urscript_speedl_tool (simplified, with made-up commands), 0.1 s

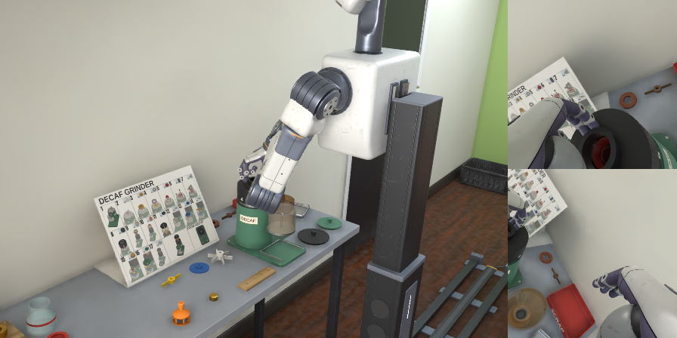R 200 566 1971, 0 100 0, -99 0 16, 96, tips 15 -12 123, 21 106 124, 4 106 125, -13 107 122, -28 104 102. L 26 707 1757, 0 100 0, 93 0 -37, 56, tips 15 -10 124, 24 -81 125, 7 -82 126, -10 -41 66, -22 -39 59. Base. Camera 961, 1 36 93, 100 -3 0

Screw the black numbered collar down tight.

right: speedl(in_tool([0.000, 0.000, 0.000, 0.00, 0.00, 0.00]), a=5)
right: rq_move(0)
right: set_thumb([0.000, 0.000, 0.000])
right: set_index([0.000, 0.000, 0.000])
right: set_middle([0.000, 0.000, 0.000])
right: set_ring([0.000, 0.000, 0.000])
right: set_little([0.000, 0.000, 0.000])
left: speedl(in_tool([0.000, 0.000, 0.000, 0.00, 0.00, 0.00]), a=5)
left: rq_move(149)
left: set_thumb([-0.007, -0.047, 0.000])
left: set_index([-0.009, 0.032, 0.000])
left: set_middle([0.000, 0.022, 0.001])
left: set_ring([0.000, -0.001, -0.024])
left: set_little([0.003, -0.005, -0.021])
set_base([0.000, 0.000, 0.00])
